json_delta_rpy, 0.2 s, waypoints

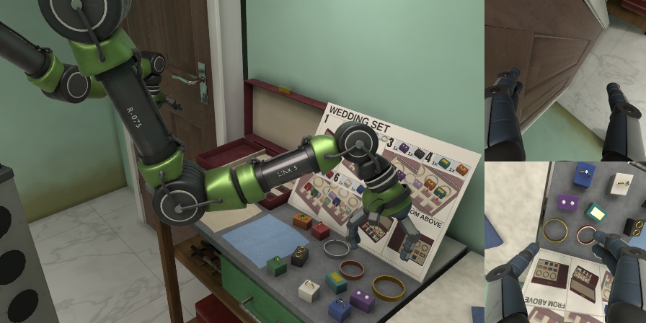R 331 -654 917, 0 1 -100, -4 100 1, 82, tips 0 -49 146, 12 49 147, -12 49 147. L 727 220 875, 48 0 -88, -88 0 -48, 126, tips 0 75 145, 12 -74 147, -12 -74 147. Camera -424 -798 1514, 75 46 -47, 51 -86 -4

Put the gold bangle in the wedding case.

{"right": {"position": {"x": 4.7, "y": -13.9, "z": -27.1}, "rotation": {"roll": -0.4, "pitch": -0.3, "yaw": 6.0}, "grip": 0.56, "thumb": {"thumb_x": 0.0, "thumb_y": 10.1, "thumb_z": -0.5}, "index": {"index_x": 0.0, "index_y": -6.9, "index_z": 0.0}, "middle": {"middle_x": 0.0, "middle_y": -6.9, "middle_z": 0.0}}, "left": {"position": {"x": 0.1, "y": -0.1, "z": -0.1}, "rotation": {"roll": 0.0, "pitch": -0.1, "yaw": 0.0}}}
